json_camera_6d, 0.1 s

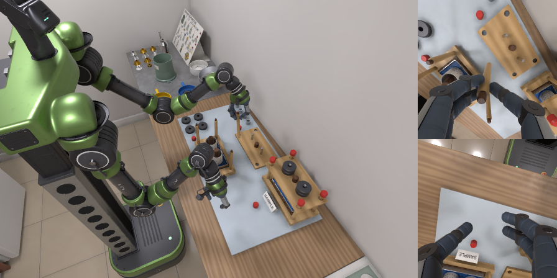R 31 244 968, 4 65 76, -66 -55 51, 43, tips 0 -31 145, 12 30 147, -12 30 147. L 144 -109 1172, 6 67 74, 92 26 -31, 6, tips 0 10 145, 12 -13 147, -12 -13 147. Base. Camera 1085, -4 -65 -76
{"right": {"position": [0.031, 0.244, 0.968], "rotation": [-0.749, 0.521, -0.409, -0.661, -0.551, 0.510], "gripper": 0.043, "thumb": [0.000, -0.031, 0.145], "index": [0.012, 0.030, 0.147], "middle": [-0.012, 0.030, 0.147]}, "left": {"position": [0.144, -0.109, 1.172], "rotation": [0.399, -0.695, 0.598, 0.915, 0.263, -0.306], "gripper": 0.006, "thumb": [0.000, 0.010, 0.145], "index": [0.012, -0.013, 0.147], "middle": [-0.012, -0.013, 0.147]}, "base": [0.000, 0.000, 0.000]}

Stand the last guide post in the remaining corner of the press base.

{"right": {"position": [0.031, 0.244, 0.968], "rotation": [-0.749, 0.521, -0.409, -0.661, -0.550, 0.510], "gripper": 0.043, "thumb": [0.000, -0.031, 0.145], "index": [0.012, 0.029, 0.147], "middle": [-0.012, 0.030, 0.147]}, "left": {"position": [0.111, -0.065, 1.124], "rotation": [0.492, -0.665, 0.562, 0.869, 0.341, -0.359], "gripper": 0.000, "thumb": [0.000, 0.005, 0.143], "index": [0.012, -0.009, 0.145], "middle": [-0.012, -0.009, 0.145]}, "base": [0.000, 0.000, 0.000]}
